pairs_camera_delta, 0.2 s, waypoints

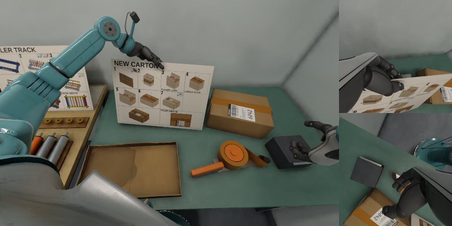R 381 63 388, 23 -28 93, -14 94 32, 50, tips 15 14 124, 21 79 125, 4 79 125. L -34 -190 563, 77 61 17, -4 33 -94, 0, tips 16 -39 124, 24 -50 124, 2 -52 125. Base. Head 28 50. Camera 575, 0 -64 -77

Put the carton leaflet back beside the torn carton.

R: position x=+0 y=+0 z=+0 grip=-1 thumb thumb_x=+0 thumb_y=-1 thumb_z=+0 index index_x=+0 index_y=+0 index_z=+0 middle middle_x=+0 middle_y=+0 middle_z=+0 | L: position x=+2 y=-5 z=+13 rotation rx=-3.0 ry=-0.7 rz=-0.1 thumb thumb_x=+7 thumb_y=-27 thumb_z=-12 index index_x=-4 index_y=+13 index_z=-6 middle middle_x=+2 middle_y=+11 middle_z=-6 | base forward=+0 left=+0 turn_left=+0.0
